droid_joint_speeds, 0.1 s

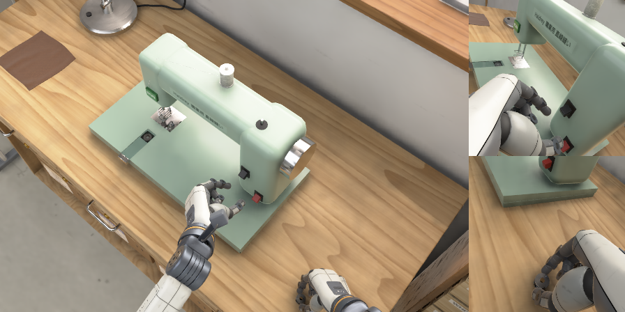R joints -10 45 -18 108 -144 40 -146, 383 -194 15, 0 34 -94, 100 -1 -1, 10, tips 15 29 125, 15 65 126, 6 43 74, -10 40 66, -21 39 60. L joints 26 4 -40 88 -10 -49 101, 567 -59 161, 43 -70 -57, -85 -52 0, 18, tips 15 -24 124, 15 -70 126, 6 -43 75, -10 -40 66, -21 -39 59. Torso joints 646. Camera 122 -25 1101, 49 -4 -87, -8 -100 0

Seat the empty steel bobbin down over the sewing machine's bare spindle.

[0.00, 0.00, 0.00, 0.00, 0.00, 0.00, 0.00, 1.00, 0.000, 0.000, 0.000, 0.011, -0.017, 0.000, 0.000, 0.000, 0.000, 0.000, 0.000, 0.000, 0.000, 0.000, 0.000, 0.00, 0.00, 0.00, 0.00, 0.00, 0.00, 0.00, 0.81, 0.000, 0.000, 0.000, 0.000, 0.000, 0.000, 0.000, 0.000, 0.000, 0.000, 0.000, 0.000, 0.000, 0.000, 0.000, 0.000]
